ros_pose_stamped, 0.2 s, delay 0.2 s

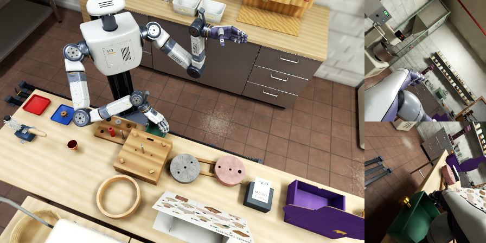R 521 45 899, 27 -17 -95, 65 76 5, 96, tips 17 -14 122, 21 110 121, 4 106 126, -12 106 122, -28 100 104. L 501 467 1368, 99 -10 10, -9 -99 -12, 96, tips 15 12 123, 21 -106 124, 4 -106 125, -13 -107 122, -28 -104 102. Base. Camera 1201 -189 2134, -45 27 -85, 45 89 4
right_pose: {position: {x: 0.5209, y: 0.0452, z: 0.8990}, orientation: {x: 0.348, y: 0.923, z: -0.032, w: 0.161}}
right_gripper: {position: 0.0960}
right_thumb: {thumb_x: 0.0170, thumb_y: -0.0142, thumb_z: 0.1221}
right_index: {index_x: 0.0214, index_y: 0.1101, index_z: 0.1213}
right_middle: {middle_x: 0.0044, middle_y: 0.1065, middle_z: 0.1256}
right_ring: {ring_x: -0.0121, ring_y: 0.1057, ring_z: 0.1221}
right_little: {little_x: -0.0276, little_y: 0.1002, little_z: 0.1043}
left_pose: {position: {x: 0.5015, y: 0.4668, z: 1.3675}, orientation: {x: -0.667, y: 0.074, z: -0.741, w: 0.006}}
left_gripper: {position: 0.0960}
left_thumb: {thumb_x: 0.0150, thumb_y: 0.0120, thumb_z: 0.1231}
left_index: {index_x: 0.0211, index_y: -0.1057, index_z: 0.1242}
left_middle: {middle_x: 0.0040, middle_y: -0.1062, middle_z: 0.1253}
left_ring: {ring_x: -0.0126, ring_y: -0.1069, ring_z: 0.1215}
left_little: {little_x: -0.0282, little_y: -0.1044, little_z: 0.1022}
base: {forward: 0.0000, left: 0.0000, turn_left: 0.000}

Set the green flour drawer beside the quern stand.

right_pose: {position: {x: 0.5205, y: 0.0448, z: 0.8986}, orientation: {x: 0.348, y: 0.923, z: -0.032, w: 0.161}}
right_thumb: {thumb_x: 0.0171, thumb_y: -0.0178, thumb_z: 0.1210}
right_index: {index_x: 0.0215, index_y: 0.1141, index_z: 0.1190}
right_middle: {middle_x: 0.0043, middle_y: 0.1099, middle_z: 0.1236}
right_ring: {ring_x: -0.0120, ring_y: 0.1090, ring_z: 0.1200}
right_little: {little_x: -0.0277, little_y: 0.1032, little_z: 0.1023}
left_pose: {position: {x: 0.5014, y: 0.4665, z: 1.3677}, orientation: {x: -0.667, y: 0.074, z: -0.741, w: 0.006}}
base: {forward: -0.0001, left: 0.0000, turn_left: 0.000}
